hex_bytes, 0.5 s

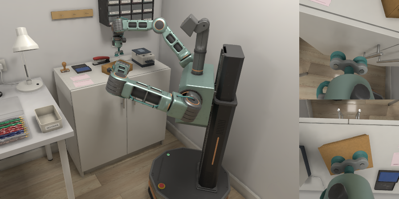R -192 612 1675, 5 100 -4, -65 0 -76, 40. L -216 766 1445, -35 76 54, 84 0 54, 40. Camera 1561, 2 50 87, 100 -4 0

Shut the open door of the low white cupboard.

done
